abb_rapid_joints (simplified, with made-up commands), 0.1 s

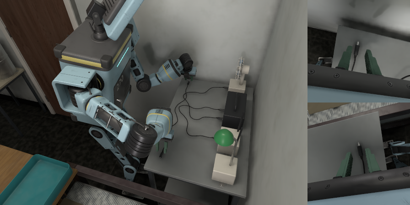R joints 94 32 -120 117 -111 83 8, 318 -209 848, -3 -34 -94, -99 11 0, 32. L joints 23 -5 20 108 -28 -106 53, 391 408 847, 6 34 -94, 99 -13 1, 32. Torso joints 503. Base. Camera 517 -851 1818, -23 69 -68, 97 22 -9
T_ROB_R: MoveAbsJ [93.5,32.3,-120.3,117.1,-110.7,83.4,7.7], v10, fine, tool0;
T_ROB_R: g_MoveTo 31.6;
T_ROB_L: MoveAbsJ [23.1,-5.5,19.7,108.4,-27.8,-105.6,53.2], v10, fine, tool0;
T_ROB_L: g_MoveTo 31.6;
Set_torso [503.0];
Set_base [0.0,0.0,0.0];

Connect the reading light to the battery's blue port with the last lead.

T_ROB_R: MoveAbsJ [93.0,32.1,-120.6,116.6,-111.3,83.0,7.6], v20, fine, tool0;
T_ROB_L: MoveAbsJ [22.5,-5.0,19.0,108.1,-27.1,-105.6,54.8], v30, fine, tool0;
Set_base [-0.1,0.0,0.0];
